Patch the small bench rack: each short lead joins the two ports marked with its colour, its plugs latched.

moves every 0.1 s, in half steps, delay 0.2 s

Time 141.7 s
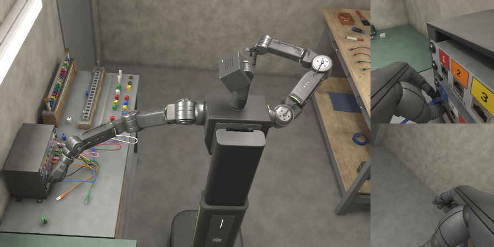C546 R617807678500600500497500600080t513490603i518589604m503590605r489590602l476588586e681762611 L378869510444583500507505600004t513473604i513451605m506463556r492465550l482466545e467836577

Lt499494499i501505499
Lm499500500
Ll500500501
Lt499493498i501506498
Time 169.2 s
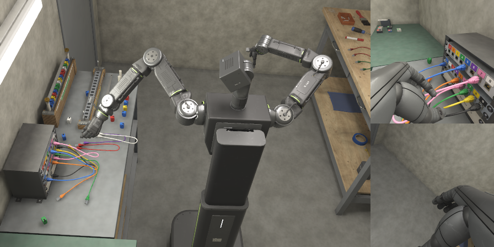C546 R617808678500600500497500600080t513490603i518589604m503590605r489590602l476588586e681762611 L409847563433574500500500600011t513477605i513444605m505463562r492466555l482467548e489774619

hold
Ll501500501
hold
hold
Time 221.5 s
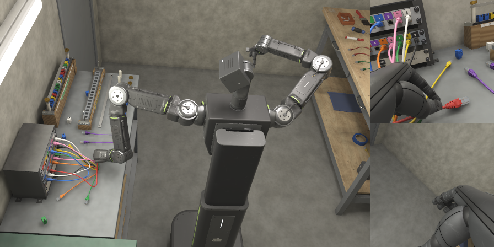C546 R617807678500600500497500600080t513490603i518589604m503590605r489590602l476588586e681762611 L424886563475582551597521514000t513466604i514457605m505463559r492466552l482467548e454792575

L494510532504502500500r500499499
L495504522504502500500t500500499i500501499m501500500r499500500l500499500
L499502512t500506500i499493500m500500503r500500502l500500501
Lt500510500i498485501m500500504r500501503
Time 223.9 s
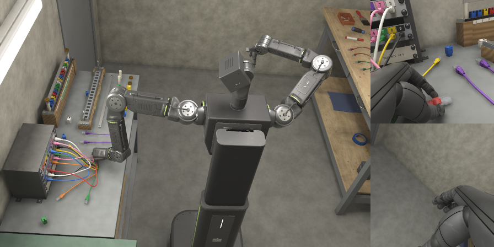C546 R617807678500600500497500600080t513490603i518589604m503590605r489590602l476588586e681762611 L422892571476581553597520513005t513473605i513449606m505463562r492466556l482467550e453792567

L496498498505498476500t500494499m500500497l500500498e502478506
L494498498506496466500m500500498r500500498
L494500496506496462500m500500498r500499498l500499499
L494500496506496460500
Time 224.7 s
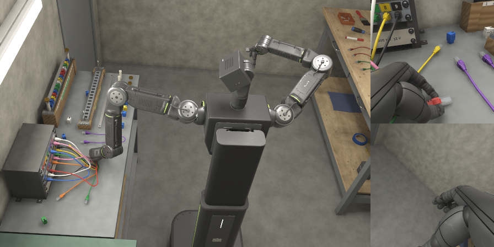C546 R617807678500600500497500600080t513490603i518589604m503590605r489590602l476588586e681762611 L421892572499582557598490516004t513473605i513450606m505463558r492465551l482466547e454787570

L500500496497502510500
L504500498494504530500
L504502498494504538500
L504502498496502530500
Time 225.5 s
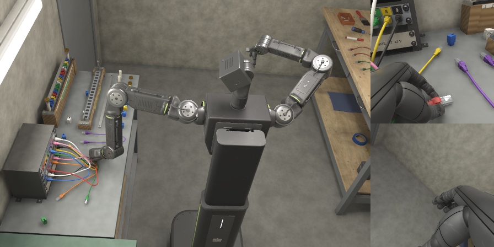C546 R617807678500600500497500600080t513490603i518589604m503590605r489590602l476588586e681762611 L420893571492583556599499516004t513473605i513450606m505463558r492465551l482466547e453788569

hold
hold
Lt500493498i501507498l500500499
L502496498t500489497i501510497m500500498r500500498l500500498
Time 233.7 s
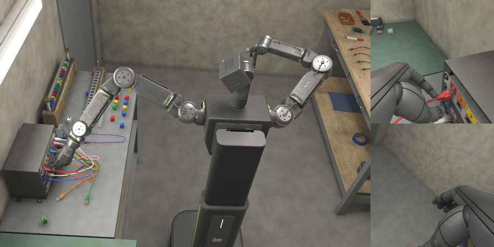C546 R617807678500600500497500600080t513490603i518589604m503590605r489590602l476588586e681762611 L386848519437577504501496600009t513476604i513445606m506463558r491465551l482466546e460771580

L575498624496500504500m499500502r500500502
L573498626l501500501
L571500622498498502500m500499501
L566500619498498502500m500499501r500501501
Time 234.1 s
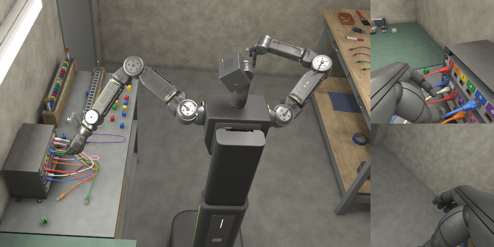C546 R617808678500600500497500600080t513490603i518589604m503590605r489590602l476588586e681762611 L395848536435576503501497600010t513477604i513444606m506464561r491465553l482467549e471771600

L562500605498498502500
L553498589498500502500
L535498558r500501501
hold
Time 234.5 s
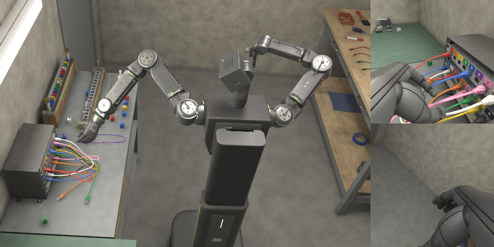C546 R617807678500600500497500600080t513490603i518589604m503590605r489590602l476588586e681762611 L407847557434575501500499600011t513477604i513444606m505463562r491465555l482467550e486774616

L507500510
hold
hold
hold
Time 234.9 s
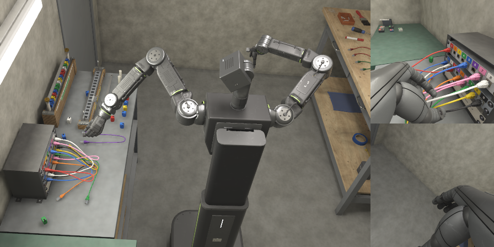C546 R618808678500600500497500600080t513490603i518589604m503590605r489590602l476588586e681762611 L411847564433574500500500600011t513477604i513444606m505463562r492466556l482467550e493775621

hold
L498494498498502502500
L488484497494506508500
L474472497489514517500
L460460506485524525500
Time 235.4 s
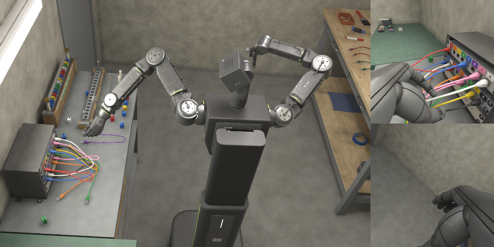C546 R617807678500600500497500600080t513490603i518589604m503590605r489590602l476588586e681762611 L411847565433574500500500600011t513477604i513444606m505463562r492466556l482467550e493775621

L451454519481536527500e526576529
L450458535483546525500e532596530
L459478550487552513500e536612528
L477504557492552498500e541630522
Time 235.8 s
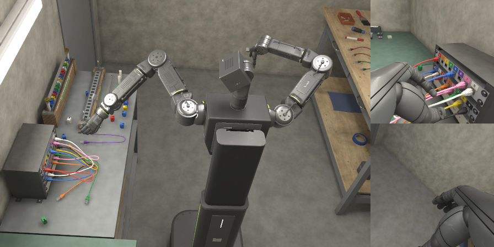C546 R617807678500600500497500600080t513490603i518589604m503590605r489590602l476588586e681762611 L405842566425567503511508599011t513477604i513444606m505463562r492466556l482467550e495781624

L499530550497540482500e543640512
L520546529502520470500e540642500
L534550500508496468500e535636488
L541540474513474471500e527626477
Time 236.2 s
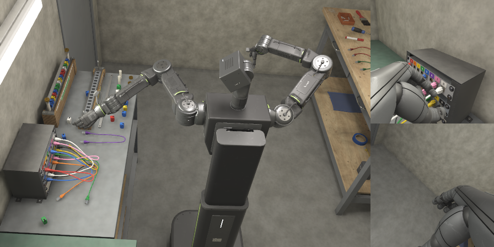C546 R617807678500600500497500600080t513490603i518589604m503590605r489590602l476588586e681762611 L399840575426565520537514592011t513477604i513444606m505463562r492466556l482467550e501800628

L540526456513458479500e518610471
L539514450511448489500e514594467
L535504450508448498500e510576469
L532496454504452502500e509562472
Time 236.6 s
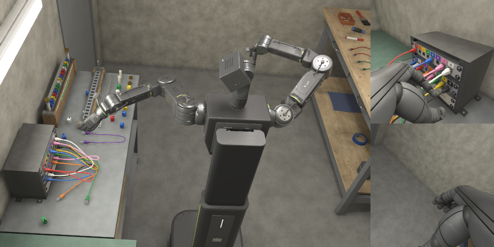C546 R617807678500600500497500600080t513490603i518589604m503590605r489590602l476588586e681762611 L405848574437575519533504594011t513477604i513444606m505463562r492466556l482467550e505820625

L524492465502462504500e505546478
L517494475502474504500e503530484
hold
hold
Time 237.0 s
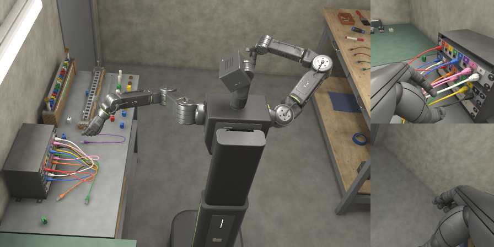C546 R617807678500600500497500600080t513490603i518589604m503590605r489590602l476588586e681762611 L410848566434575504507500600011t513477604i513444606m505463562r492466556l482467550e507831620

L502498496500498500500
hold
hold
hold
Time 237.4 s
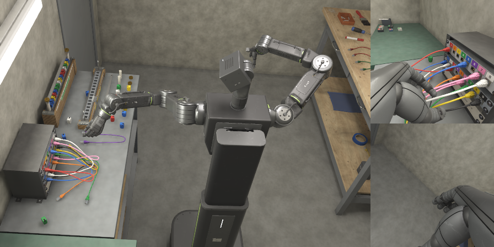C546 R617807678500600500497500600080t513490603i518589604m503590605r489590602l476588586e681762611 L411848565433574501501499600011t513477604i513444606m505463562r492466556l482467550e507833619

L502516508500500502500
L501534520
L502556534500502504500
L502572546500504504500
L503588554500506504500
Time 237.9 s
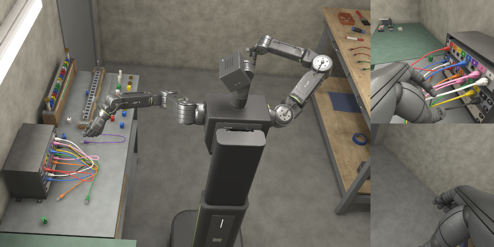C546 R617807678500600500497500600080t513490603i518589604m503590605r489590602l476588586e681762611 L411849566433574500500500600011t513477604i513444606m505463562r492466556l482467550e508834619

L503600562500506506500
L503608566500506506500
L503608566500506506500
L505600562500506504500
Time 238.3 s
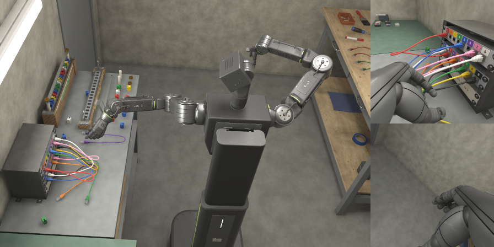C546 R617807678500600500497500600080t513490603i518589604m503590605r489590602l476588586e681762611 L411862574431573502503500600011t513477604i513444606m505463562r492466556l482467550e514840617

L505590556502506504500
L504574544502504504500
L502558534
L501536522500502502500
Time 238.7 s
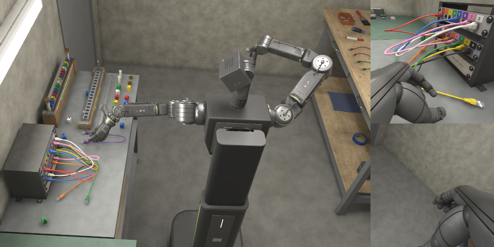C546 R617807678500600500497500600080t513490603i518589604m503590605r489590602l476588586e681762611 L411879584429570504505500600011t513477604i513444606m505463562r492466556l482467550e519846613

hold
L502506504
hold
hold
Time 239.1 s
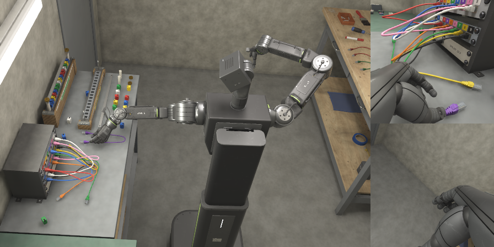C546 R617807678500600500497500600080t513490603i518589604m503590605r489590602l476588586e681762611 L411886589428569504506500600011t513477604i513444606m505463562r492466556l482467550e520849610

hold
L486508499
L470516500
L458524500
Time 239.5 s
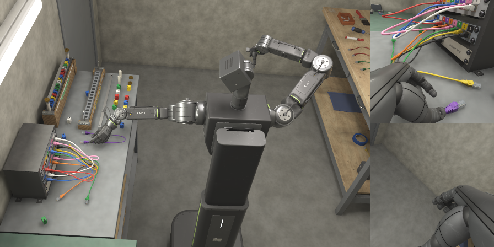C546 R617807678500600500497500600080t513490603i518589604m503590605r489590602l476588586e681762611 L412886589428569505507500600011t513477604i513444606m505463562r492466556l482467550e520849610

L456526500
L464526500
L474522499
L486514497
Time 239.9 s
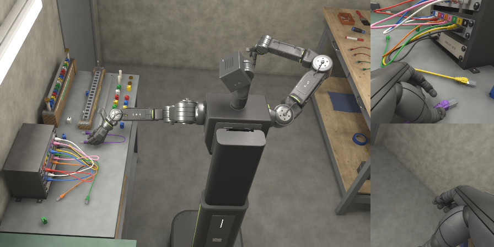C546 R617807678500600500497500600080t513490603i518589604m503590605r489590602l476588586e681762611 L406890590428569504507500600011t513477604i513444606m505463562r492466556l482467550e514850608

hold
L498502498
Lt499498500i500504500
Lt500495500i501506500
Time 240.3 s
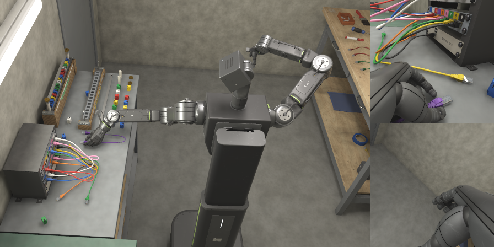C546 R617807678500600500497500600080t513490603i518589604m503590605r489590602l476588586e681762611 L403893590428569504507500600011t513477604i513444606m505463562r492466556l482467550e510851606

Li501507500
Lt500496500i501507500
Lt500499500i500504499
Lt500491497i501510496m500500499r500500499
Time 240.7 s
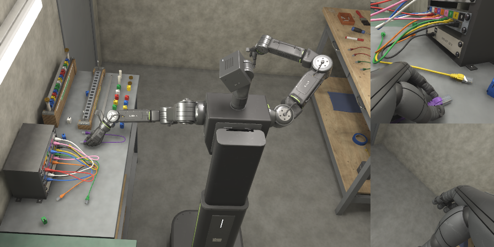C546 R617807678500600500497500600080t513490603i518589604m503590605r489590602l476588586e681762611 L402893590428569505507500600005t513474605i513449606m505463562r492466556l482467550e510851606

Lt502483493i503517492m500500497r500500497l500500498
Lt503477491i504521490
L502496498m500500497
L502486498m500500497r500500498l501500498
